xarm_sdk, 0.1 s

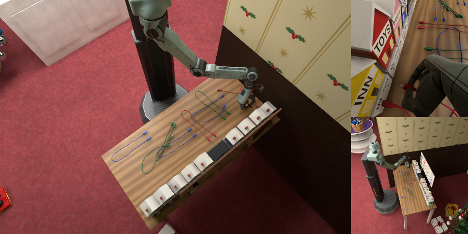R 498 506 46, 34 44 -83, 19 -90 -40, 2, tips 23 40 128, 25 67 130, 8 55 75, -13 52 67. Base. Camera 989 -142 1485, -37 8 -92, 31 95 -4
arm.set_servo_cartesian([498.5, 506.0, 46.2, -154.1, -22.8, 1.1])
arm.set_gripper_position(13)
arm.move_thumb(22.8, 39.8, 128.3)
arm.move_index(25.0, 66.6, 130.3)
arm.move_middle(8.3, 54.7, 75.0)
arm.move_ring(-13.5, 52.2, 66.9)
base.move(0.0, 0.0, 0.0)

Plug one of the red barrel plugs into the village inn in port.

arm.set_servo_cartesian([475.7, 489.5, 68.0, -154.1, -22.9, 1.0])
arm.set_gripper_position(0)
arm.move_thumb(24.8, 50.8, 123.3)
arm.move_index(26.0, 58.6, 126.3)
arm.move_middle(8.3, 53.7, 76.0)
arm.move_ring(-13.4, 51.6, 67.3)
